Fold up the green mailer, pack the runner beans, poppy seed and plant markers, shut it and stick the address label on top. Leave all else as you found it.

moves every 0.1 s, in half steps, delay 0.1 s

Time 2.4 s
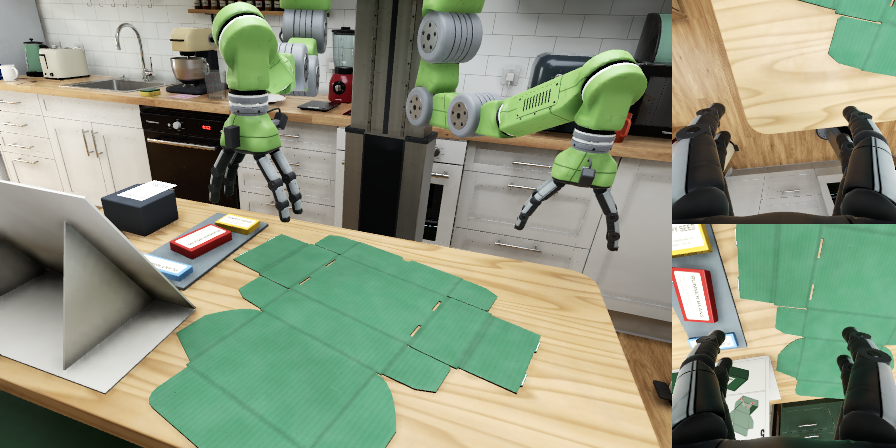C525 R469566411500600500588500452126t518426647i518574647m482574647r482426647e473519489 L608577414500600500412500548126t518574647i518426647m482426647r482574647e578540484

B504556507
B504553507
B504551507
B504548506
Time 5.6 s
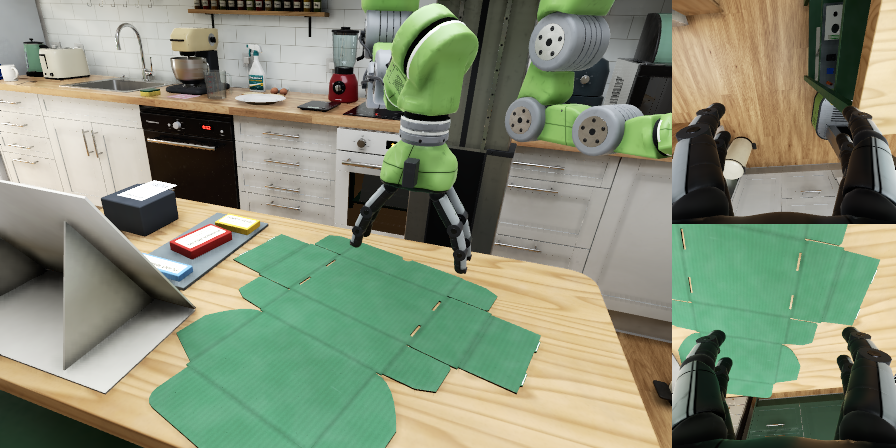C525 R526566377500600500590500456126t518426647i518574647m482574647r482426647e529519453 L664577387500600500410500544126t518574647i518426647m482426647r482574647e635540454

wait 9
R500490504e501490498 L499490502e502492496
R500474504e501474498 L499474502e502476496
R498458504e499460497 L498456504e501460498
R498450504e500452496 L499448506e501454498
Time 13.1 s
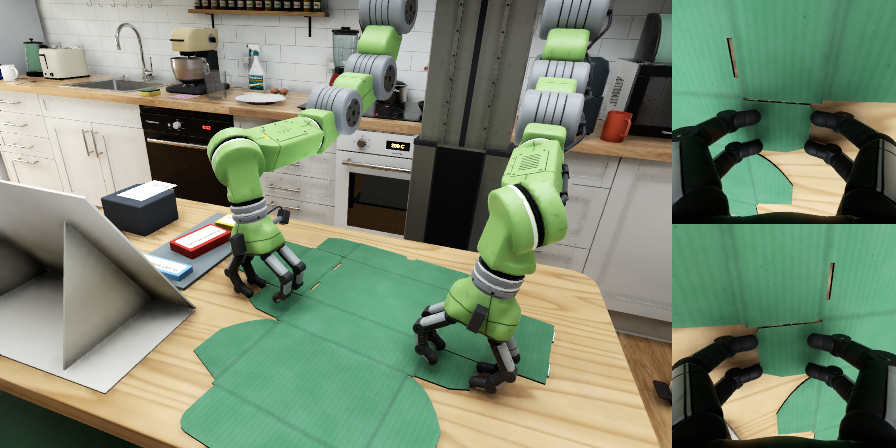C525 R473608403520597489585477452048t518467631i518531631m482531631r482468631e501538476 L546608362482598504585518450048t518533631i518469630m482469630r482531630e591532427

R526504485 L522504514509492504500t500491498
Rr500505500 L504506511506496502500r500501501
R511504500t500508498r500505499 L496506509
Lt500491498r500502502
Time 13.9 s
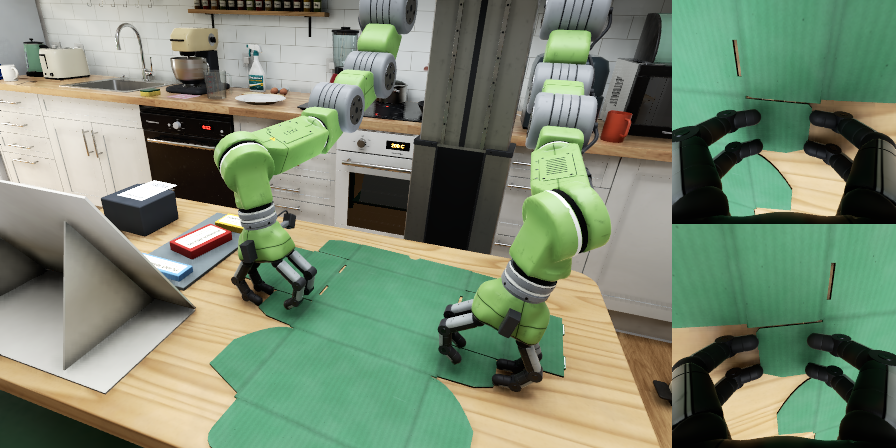C525 R477608399520598490588478457048t518467631i518531631m482531631r482468631e502536473 L552607363480598509587522457048t518533632i518469630m482469630r482531630e595532427

R516482498503500508500r500505499 L489484510497500492500
R518480499505500509500 L488480512496500489500t500488495
R519480497506500511500t500507499r500504499 L485480513495498487500t500487495r500501501
R522480494507500514500t500504500i500496499m500496499 L481478514494498484500t500492498i500502500m500502500r500499500
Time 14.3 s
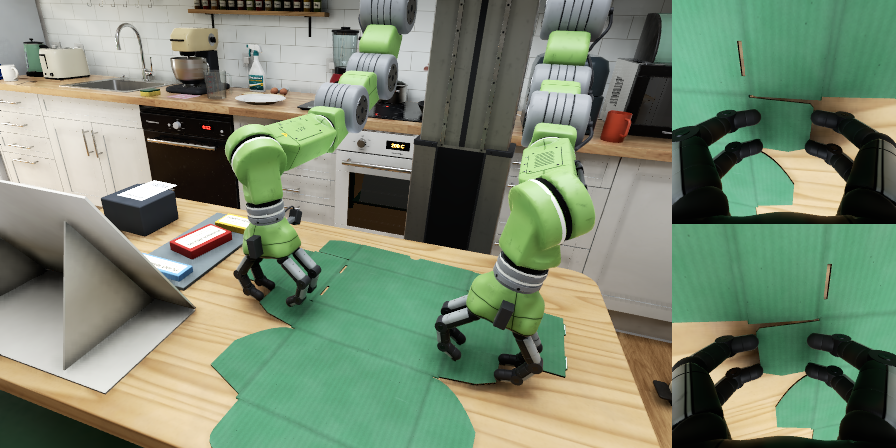C525 R478605399512599493589486457048t518467631i518531631m482531631r482468631e504536473 L552605363487599506589514456049t518534632i518469630m482469630r482532631e593532429

R525480493508500517500t500506499i500492498m500492498r500507498 L478480515494500484500t500493498i500505499m500505499r500495499
R527482492510500517500t500507498i500492497m500492497r500509497 L476482516492500483500t500491497i500509497m500509497r500491497
R528484490510502517500t500507498i500496498m500496498r500508497 L475482517493498482500t500494498i500498501m500498501r500501500
R530486491508500517500t500505498i500501500m500501500r500506498 L473484517493498482500t500492497i500495501m500495501
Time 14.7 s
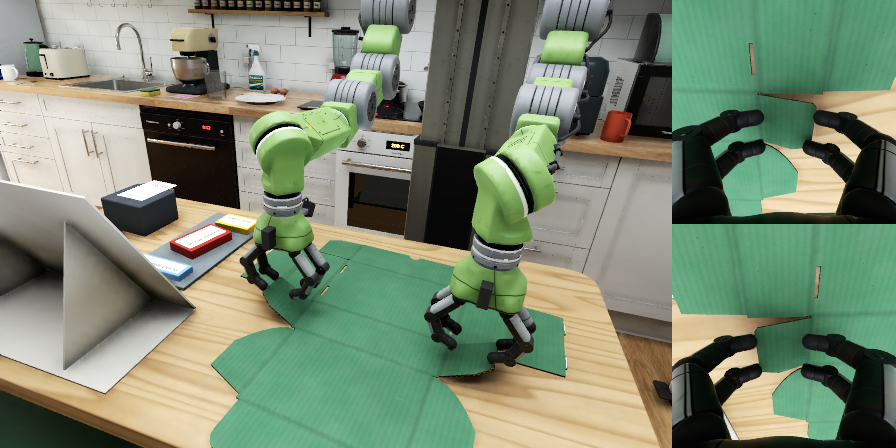C525 R480600398499600500590501457043t518466632i518525629m482525629r482467631e509534470 L550600364500600499590499456047t518537632i518474629m482474629r482527630e589529431

R522486494505500509500t500504499i500503501m500503501r500504499 L484486513t500490497
R500482504498500490500t500503500i500504502m500504502r500503500 L506480502505500509500t500488497
R475492517491500476500r500502500 L528490486512500523500t500489497r500501500
R457522529487500470500i500505501m500505501r500499500 L539522465513500530500t500496499
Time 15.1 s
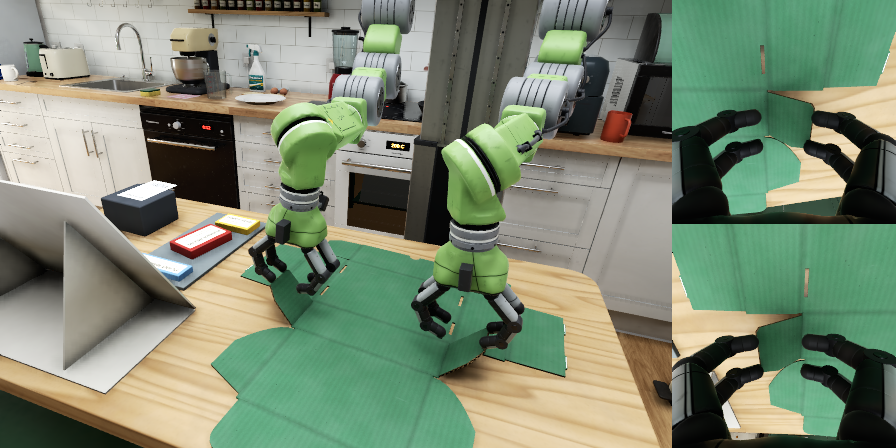C525 R483596397494600503590506457041t518469631i518526629m482526629r482470630e511532469 L547596366506600497590494456045t518531630i518469630m482469630r482530631e586527432

R460550531485500469500t500499500 L535552465513498530500t500503501
R485556515486502472500 L513556484512498527500t500504502
R514540497489502480500 L487540505510500522500
R542516483493500491500 L458518521503500512500t500502501
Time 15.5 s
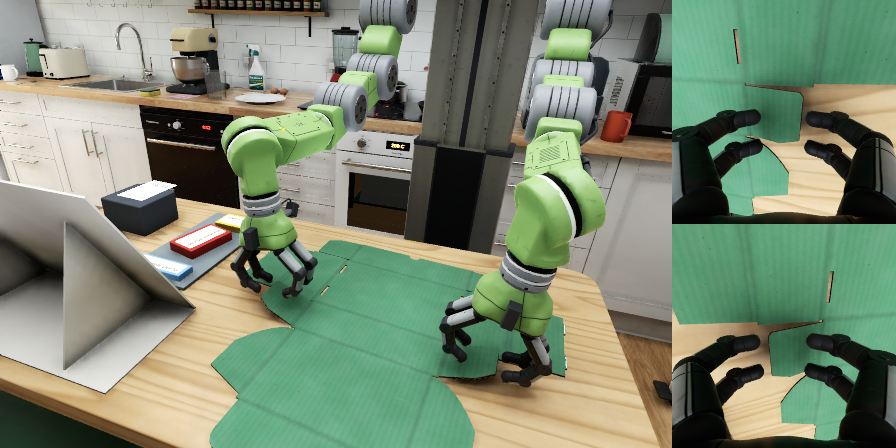C525 R477604401516598493588482457045t518469631i518530630m482530630r482469630e503537474 L552604359485599508589517457044t518529630i518469630m482469630r482531631e593529424

R558492477 L446492529
R553468479 L453466528
R547456483500500500500 L458456526
R549462482 L454462526
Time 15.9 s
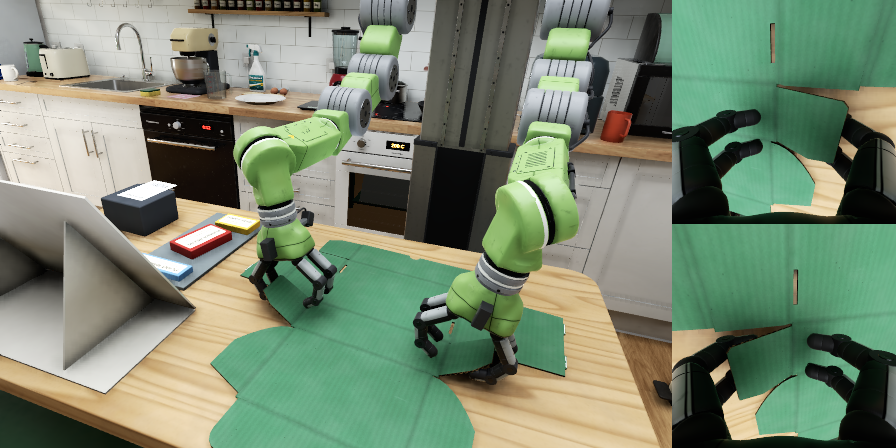C525 R487604396520597490588478457046t518469631i518531630m482531630r482469630e506538473 L542604364480598510588522457046t518531631i518469630m482469630r482531631e590530426

R553478477 L449480528502500501500
R555500474499500497500t500502499 L444500528503500503500t500498499
R549518478r500502500 L452520525
R537534485499500497500t500503499 L466530518t500497499
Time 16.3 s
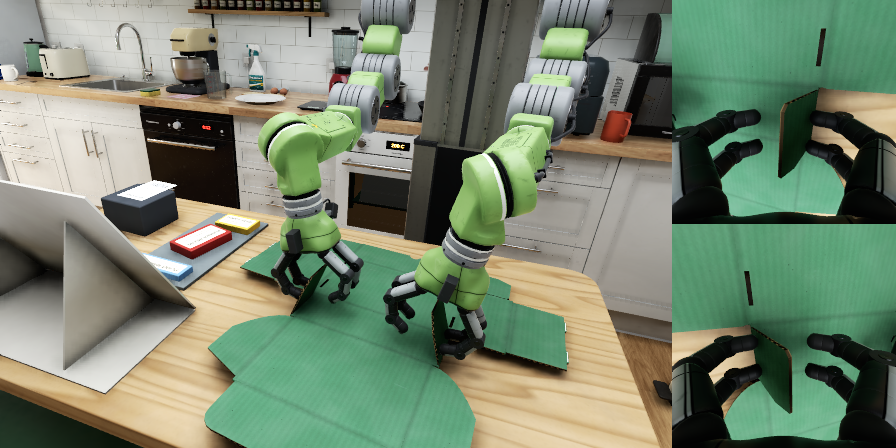C525 R497599391520597490587477457047t518467631i518531630m482531630r482468630e511536470 L532599369479597510588523458048t518533631i518469630m482469630r482532631e585529429

R523534492 L481534514
R512526498t500500501 L492528509499500502500t500499500r500499500
R504510502 L500510504t500501500
R498484506r500501501 L506484502
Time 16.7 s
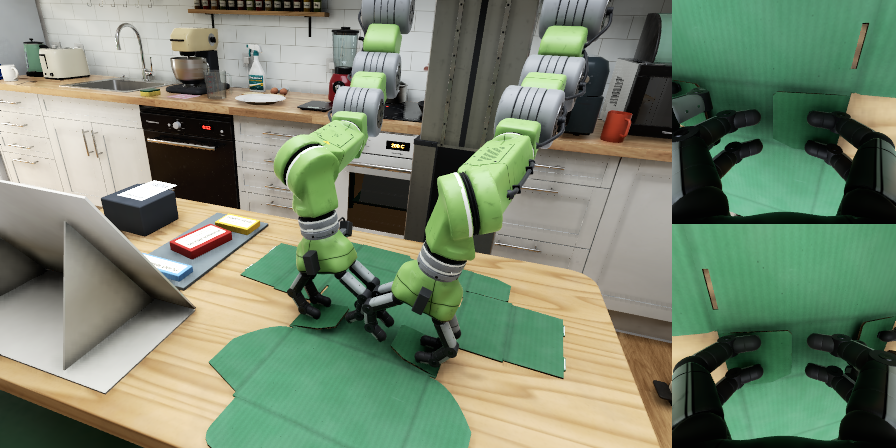C525 R503606388522597490587476457045t518470630i518531630m482531630r482469630e513537468 L526606372479597511587524458045t518530630i518469630m482469630r482531630e582530429

R492458509 L512458498500500500500t500501501r500500501
R485428509500500504500 L516426494497500497500
R474418515505500509500 L528416490495500491500
R457432525508500512500r500499500 L548432484495500487500
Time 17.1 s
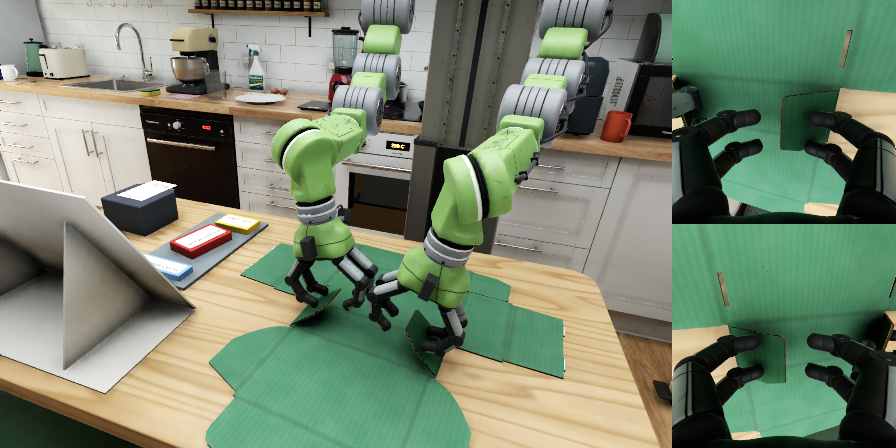C525 R501598389520597489587477457046t518469631i518531630m482531630r482470631e513536470 L528597371479597509588523457046t518531631i518469630m482469630r482531631e584529430

R444452539506500511500 L567454486497500488500
R449466558503500503500 L582468512500502496500
R454480576501500498500 L594478534504502502500
R454496587500500496500 L602496536503502503500
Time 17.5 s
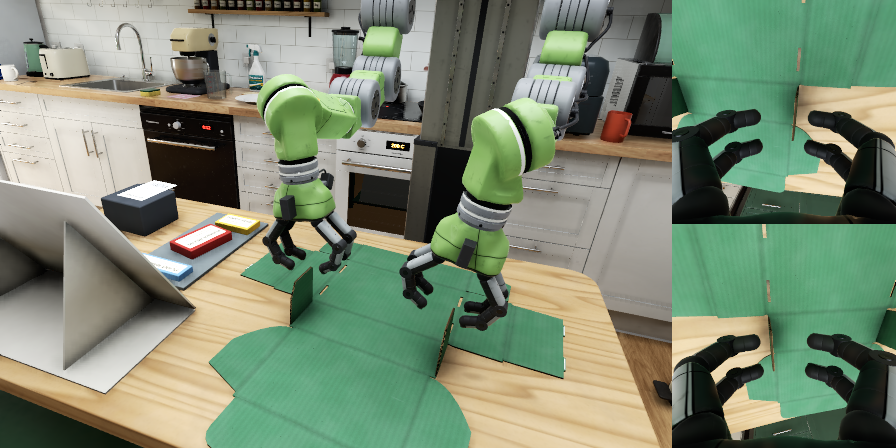C525 R490586397514599492589484456046t518469631i518531630m482531630r482469631e510534474 L541586369485599506589516457046t518531631i518469630m482469630r482531631e590528433

R450510590498500495500 L604510526503500503500
R446522590500500496500 L606522518505500504500
R442532588501500494500 L604530510
R444540585501500494500 L601540509506500502500
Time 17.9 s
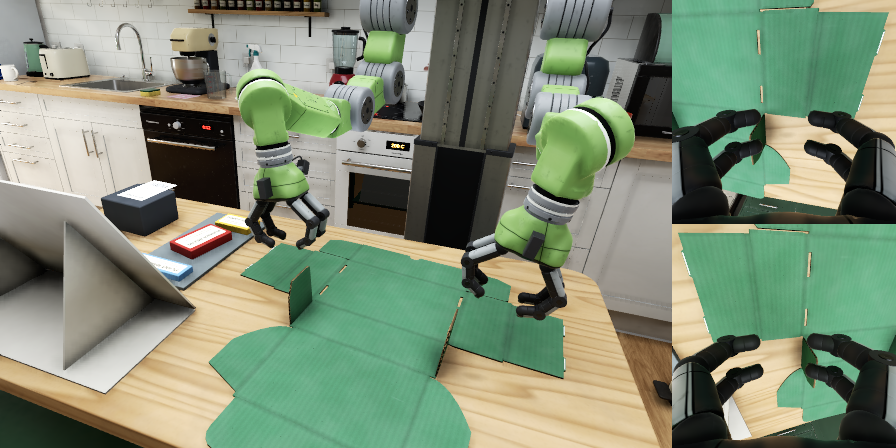C525 R480588416517598490588480457046t518469631i518531630m482531630r482469631e508540488 L564588375481598508588520456046t518531631i518469630m482469630r482531631e603535441

R449550578500500496500e491514546 L592550509505500504500
R458566567498500495500 L577568509504500506500e534514512
R471566551498500495500 L557566509e524514506
R489538526 L528536506
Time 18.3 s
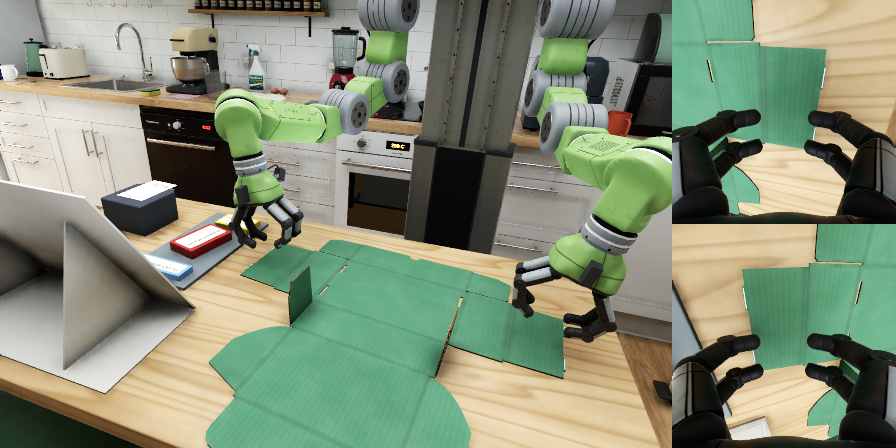C525 R469599433522597489587475457046t518469631i518531630m482531630r482469631e506544498 L583599376477597511587525457046t518531631i518469630m482469630r482531631e613539445

R497508507 L508508501500500500500
hold
hold
hold
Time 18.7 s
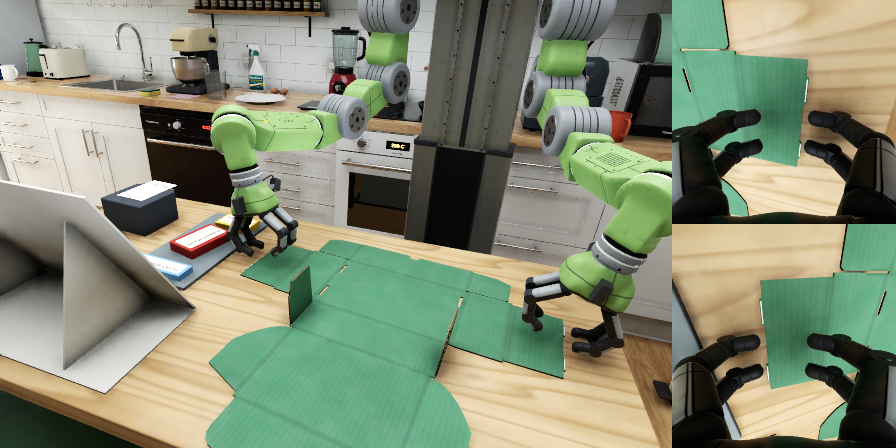C525 R467604436523597488587474457046t518469631i518531630m482531630r482469631e505547500 L587604377477596512586526457046t518531631i518469630m482469630r482531631e614540446

hold
L500498504
R501498503
hold
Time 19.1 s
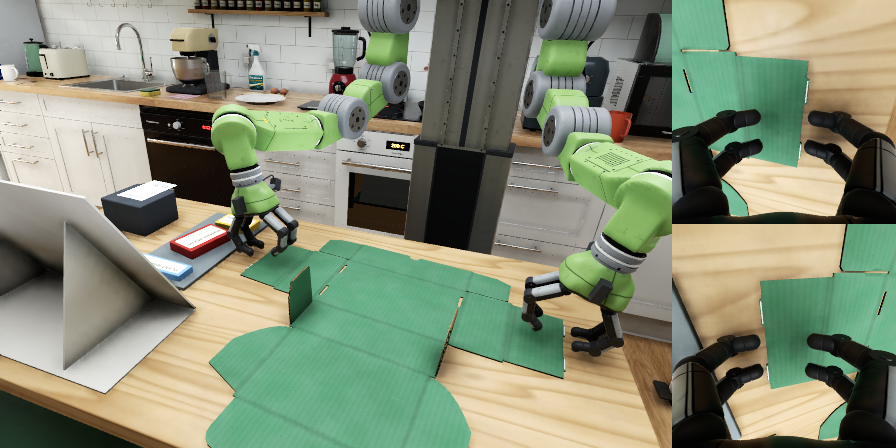C525 R467604436523597488587474457046t518469631i518531630m482531630r482469631e505547500 L587604377477597512587526457046t518531631i518469630m482469630r482531631e614540446

L499498502
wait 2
R504506502498500499500 L498508499
R504516500497502497500 L495518496501502503500
R504518500498502495500 L494518498502502505500
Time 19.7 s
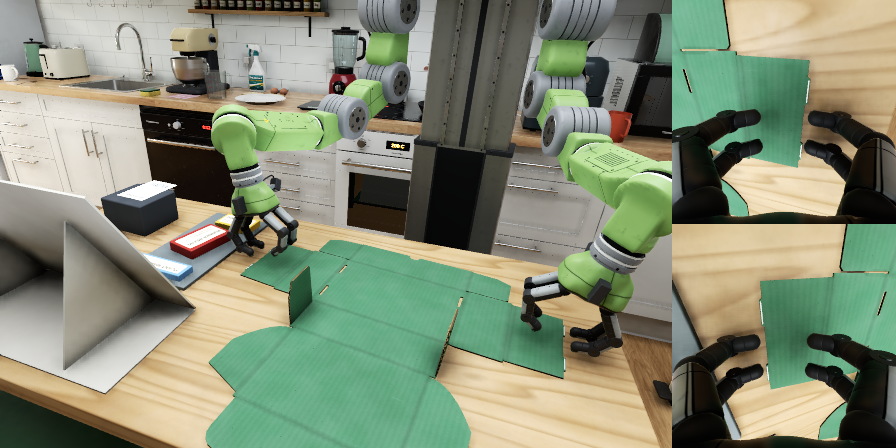C525 R468605436523596488586474457046t518469631i518531630m482531630r482469631e506547500 L586605377477597512587526457046t518531631i518469630m482469630r482531631e614541446

R503512499496500494500 L498512499503500508500
R510506498498500495500 L493508506
R519504495499500497500 L484506513
R518502495500500500500 L483502514500500500500
